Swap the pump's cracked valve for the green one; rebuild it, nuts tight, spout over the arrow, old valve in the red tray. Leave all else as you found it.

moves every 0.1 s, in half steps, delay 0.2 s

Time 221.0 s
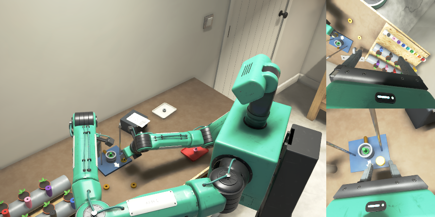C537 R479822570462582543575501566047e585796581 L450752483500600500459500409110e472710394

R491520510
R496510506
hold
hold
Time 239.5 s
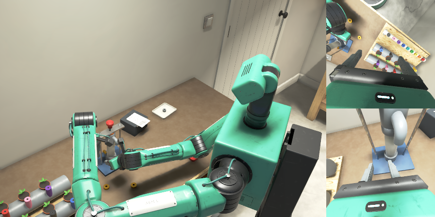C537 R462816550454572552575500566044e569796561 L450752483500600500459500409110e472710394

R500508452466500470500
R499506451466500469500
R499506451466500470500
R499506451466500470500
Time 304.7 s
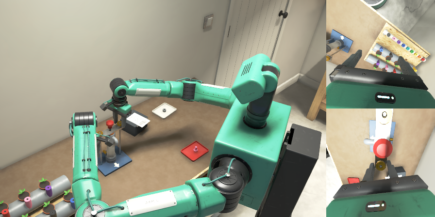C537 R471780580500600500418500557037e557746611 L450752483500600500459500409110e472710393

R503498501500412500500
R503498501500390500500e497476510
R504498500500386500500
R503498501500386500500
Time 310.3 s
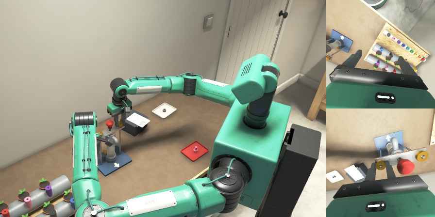C537 R472780580499600499410499456028e558741614 L451752483500600500459500409110e472710394

R502498499500610500500e495518487
R502498499500594500500
R502498499500572500500
R502498499500540500500
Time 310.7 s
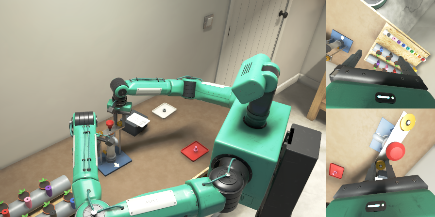C537 R472780580499600499406500535028e558745612 L450752483500600500459500409110e472710393

hold
hold
hold
R501498497500500500510
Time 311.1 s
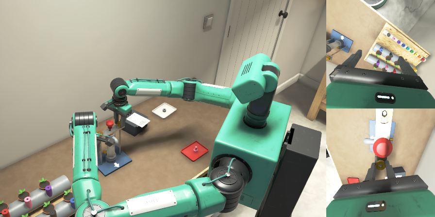C537 R472780580499600499418500557028e558746611 L451752483500600500459500409110e472710393

R501498497500500500509
hold
hold
R503498501500474500500
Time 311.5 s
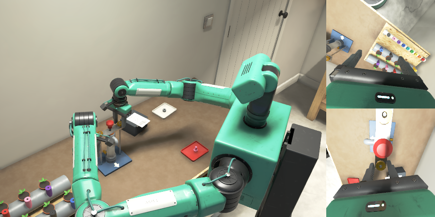C537 R471780580499600499418500557037e558746611 L450752483500600500459500409110e472710393

R503498501500430500500
R503498501500398500500e497476510
R504500500500388500500
R503498501500386500500
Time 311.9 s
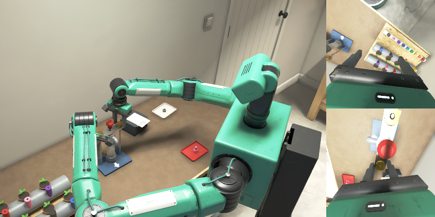C537 R471780580499600499404500527037e558744612 L450752483500600500459500409110e472710393

R504498500500388500500
R503498501500388500500e499478507
R503498501500386500500
R503498501499384498500
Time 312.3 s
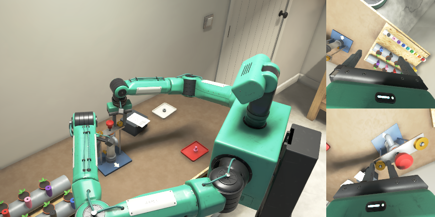C537 R471780580499600500415499448037e558740614 L450752483500600500459500409110e472710393

R502498499499386498500
R502498499500386500500
R502498499498386501500e497482503
R503498501498386501500
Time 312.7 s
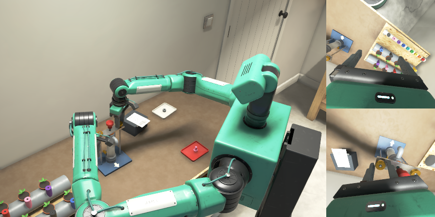C537 R471780580499600500492500400037e558737615 L450752483500600500459500409110e472710394

R503498501500386500500
R504498500500386500500
R502496499500386500500
R503498501500388500500e494482500
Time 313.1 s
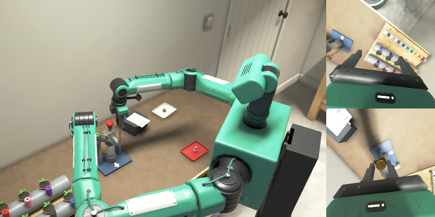C537 R471780580499600499569500427037e558733617 L451752483500600500459500409110e472710393

R502498499500386500500
R503498501500386500500
R504498499500386500500
R504498499500386500500
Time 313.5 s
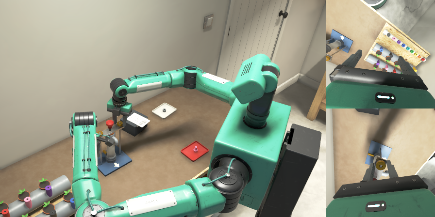C537 R471780580499600499600501491037e558730617 L450752483500600500459500409110e472710393

R502498499500386500500e496486500
R503498501500386500500
R503498501500386500500
R502498499500396500500
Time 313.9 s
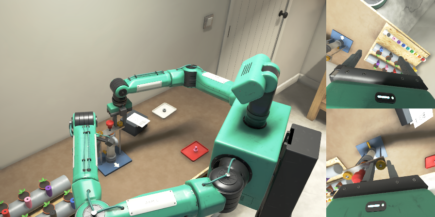C537 R471780580499600500566501575037e558728618 L450752483500600500459500409110e472710393

R502498499500416500500
R503498501500446500500
R503498501500476500500
hold
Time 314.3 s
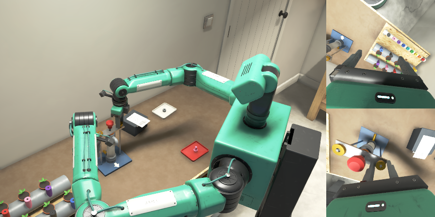C537 R471780580499600500514500599037e558727618 L450752483500600500459500409110e472710393

hold
R504498499500500500463
hold
hold
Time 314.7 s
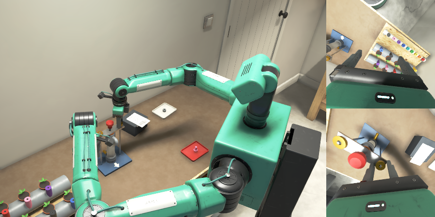C537 R471780580499600500508500600037e558727618 L450752483500600500459500409110e472710394

hold
R502498499500524500500
R502498499500570500500e496504495
R502500499500602500500
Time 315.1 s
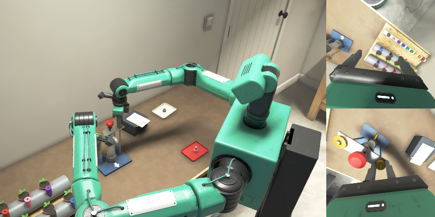C537 R471780580499600500514500599028e558727618 L450752483500600500459500409110e472710394

R502500499500612500500e499506496
R502500499501614502500
R502498499501614502500
R502498499501614502500
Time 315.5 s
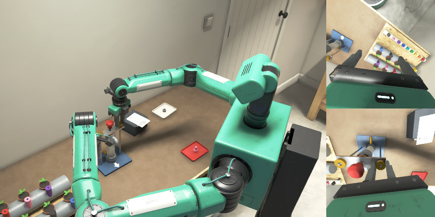C537 R471780580500600500573501568028e558728618 L451752483500600500459500409110e472710394

R502498499501614502500e496508495
R502498499501614502500
R502498499501614502500
R502498499501614502500
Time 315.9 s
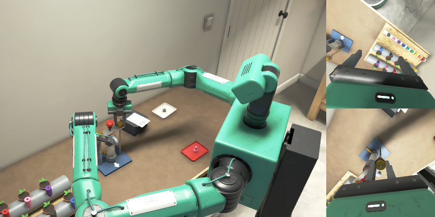C537 R472780580499600500600501492028e558731617 L451752483500600500459500409110e472710394

R502498499501614502500
R502500499501616502500e495510493
R502500499501616502500
R502500499501614502500
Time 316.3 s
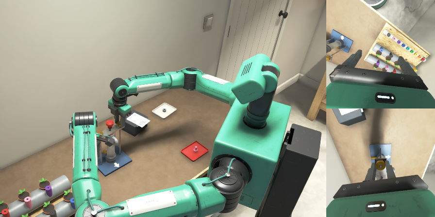C537 R472780580499600499552500415028e558734616 L451752483500600500459500409110e472710393

R502500499503614501500
R502498499502614499500e494514491
R502498499500614500500
R502498499501614502500
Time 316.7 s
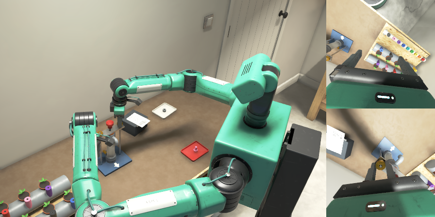C537 R472780580499600499472499404028e558737616 L451752483500600500459500409110e472710393

R502498499503614501500e496514491
R502498499502614499500
R502498499500614500500
R502498499500614500500
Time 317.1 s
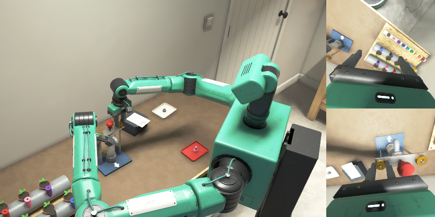C537 R472780580499600499415499447028e558740614 L450752483500600500459500409110e472710393

R502498499500616500500e493516488
R502498499500604500500
R502498499500584500500
R502498499500554500500
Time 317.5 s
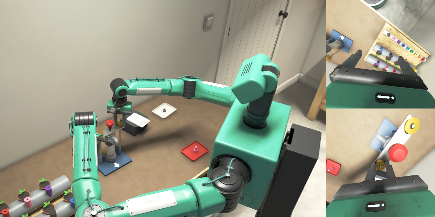C537 R472780580499600499406499535028e558744612 L451752483500600500459500409110e472710393

R502498499500524500500
hold
hold
hold
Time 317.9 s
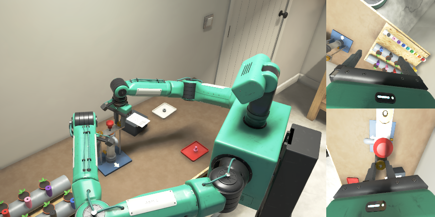C537 R472780580499600499418500557028e558746612 L451752483500600500459500409110e472710393

hold
R502498499500500500510
R502498499500500500509
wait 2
R504498499500476500500
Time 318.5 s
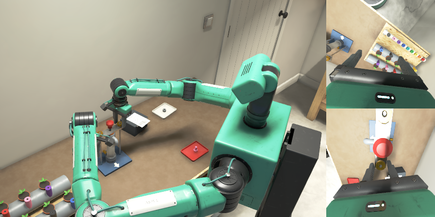C537 R471780580499600499418500557037e558746612 L450752483500600500459500409110e472710393

R502498499500432500500
R503498501500398500500e497476508
R503498501500388500500
R503498501500386500500
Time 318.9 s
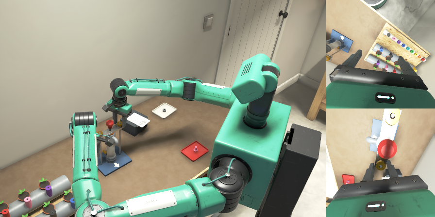C537 R471781580499600499402500517037e558744613 L450752483500600500459500409110e472710393

R504500500500386500500
R503498501500386500500e496478506
R503498501500386500500
R502498499500386500500
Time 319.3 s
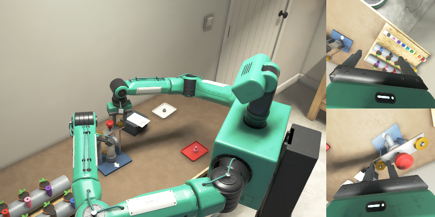C537 R471781580499600500421499439037e558739615 L450752483500600500459500409110e472710393

R502498499499386498500
R502498499499386498500
R503498501498388501500e497484503
R504498500498386501500
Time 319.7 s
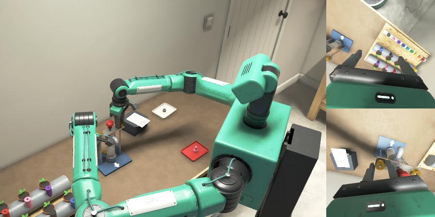C537 R471781580500600500482500402037e558736615 L451752483500600500459500409110e472710393

R504496500500386500500
R502498499500386500500
R502498499500386500500e494482500
R503498501500386500500
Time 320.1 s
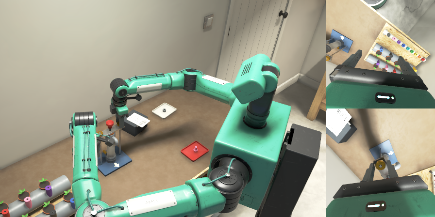C537 R472781580499600499561500421037e558734617 L451752483500600500459500409110e472710393

R503498501500386500500
R502498499500386500500
R502498499500386500500
R502498499500386500500e496486500
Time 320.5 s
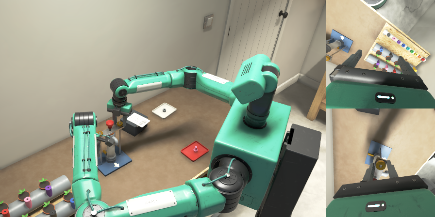C537 R471781580499600500600501502037e558731617 L451752483500600500459500409110e472710393

R503498501500386500500
R504498500500386500500
R504498499500386500500
R502498499500396500500
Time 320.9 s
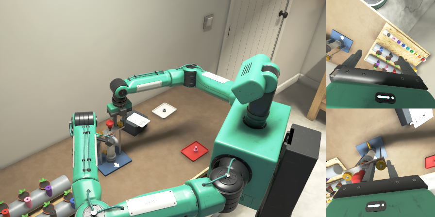C537 R471781580499600500573501568037e558728618 L450752483500600500459500409110e472710393

R503498501500416500500e495490498
R503498501498446501500
R503498501498476501500
hold
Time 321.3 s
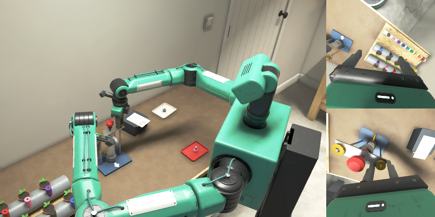C537 R471781580499600500514500599037e558726618 L450752483500600500459500409110e472710394

R502498499
R502498499500500500463
hold
hold
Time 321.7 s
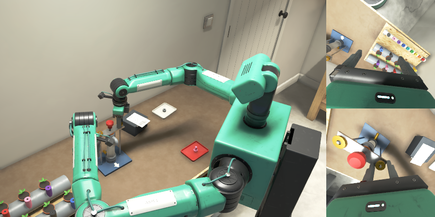C537 R471781580499600499508501600037e558727618 L450752483500600500459500409110e472710393

hold
R503498501502526499500
R503498501502570499500
R502498499500602500500
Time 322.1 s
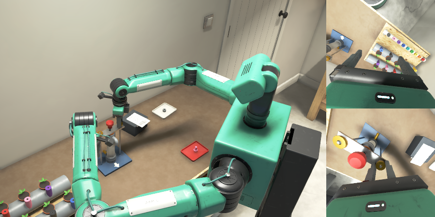C537 R471781580499600499509501600028e558727618 L450752483500600500459500409110e472710393

R502498499500612500500e496506495
R504498499502614499500
R504498499502614499500
R502498499500614500500
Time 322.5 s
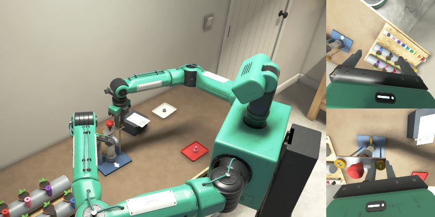C537 R471781580499600499573501568028e558728618 L451752483500600500459500409110e472710393

R502498499500614500500e495512493
R502498499502614499500
R502498499502614499500
R501498497500614500500e495510493
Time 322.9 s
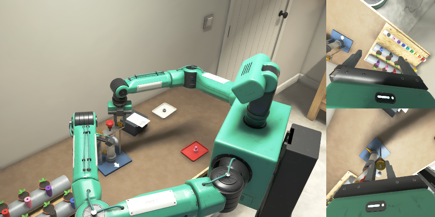C537 R472781580499600499600501492028e558731617 L451752483500600500459500409110e472710393

R501498497500614500500
R501498497500614500500
R501498497501616502500
R501498497501614502500e495510493
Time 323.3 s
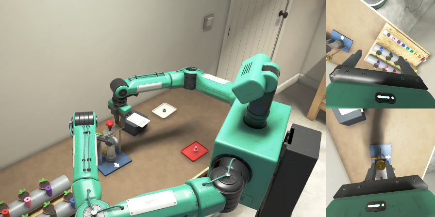C537 R472781580499600499561500421028e558734616 L451752483500600500459500409110e472710394

R499498498501614502500
R500498500501614502500
R500498500503614501500
R500498500503614501500e494514491
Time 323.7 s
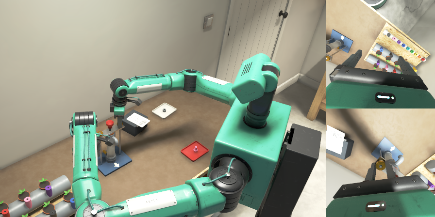C537 R472781580499600499482499402028e558737616 L451752483500600500459500409110e472710394

R500498500503614501500
R500498500500608500500
R500498500500598500500
R500498500500570500500e495506493
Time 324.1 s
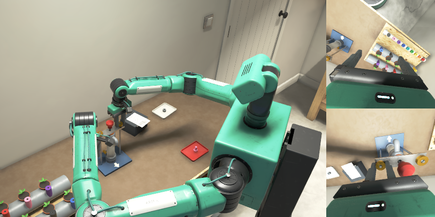C537 R472781580499600499415499447028e558741614 L451752483500600500459500409110e472710394

R502498499503534501500
hold
R502498499500504500500
hold
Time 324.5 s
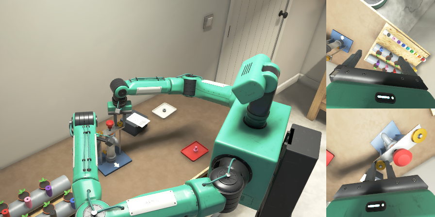C537 R472781580499600500401499484028e558741614 L451752483500600500459500409110e472710394

hold
R502498499500502500512
hold
hold
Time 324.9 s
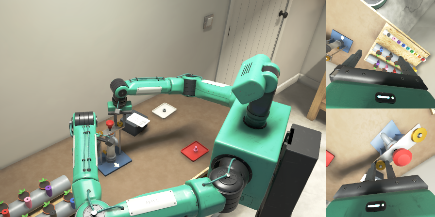C537 R472781580499600500401499485034e558741614 L451752483500600500459500409110e472710394

hold
R502484499
R502462499
R502434499
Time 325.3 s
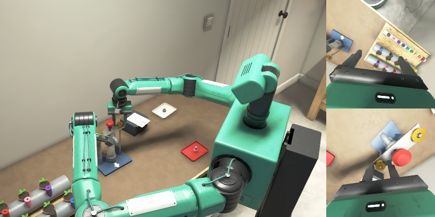C537 R471780580499600500401499485040e558741614 L450752483500600500459500409110e472710393

R503410501e486440508
R514404497500500500540e494422517
R539418491500500500540e514426529
R567446479500500500540e532440537
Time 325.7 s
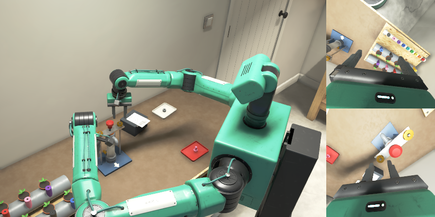C537 R473761579499600500401499485061e556730616 L450752483500600500459500409110e472710393

R591468474500500500538e547458541
R606482468e556466542
R609486465e556478538
R603486467497502499500e551490531
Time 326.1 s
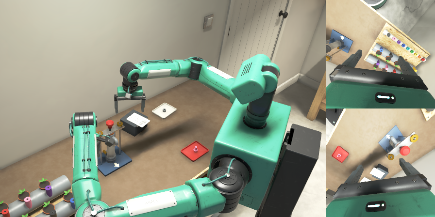C537 R489755574499600500401499485110e566720625 L451752483500600500459500409110e472710393

R591490470e545498525
R575492476
R553492483
R532496489
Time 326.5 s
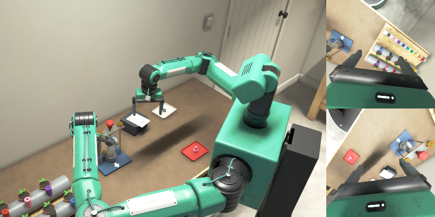C537 R508753568499600500401499486110e576717630 L451752483500600500459500409110e472710393

hold
hold
hold
hold
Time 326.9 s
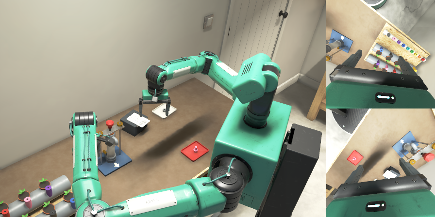C537 R512753567499600499401499486110e577718631 L450752483500600500459500409110e472710394

hold
R501498497
hold
hold
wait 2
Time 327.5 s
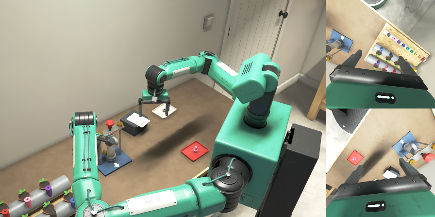C537 R512753567499600499401499486110e577718631 L451752483500600500459500409110e472710394

hold
hold
hold
hold
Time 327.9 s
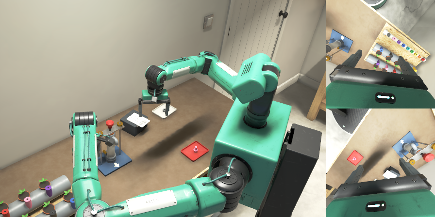C537 R512753567499600499401499486110e577718631 L451752483500600500459500409110e472710394

hold
hold
hold
hold
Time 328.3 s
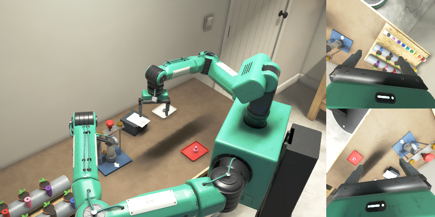C537 R512753567499600499401499486110e577718631 L451752483500600500459500409110e472710394

done
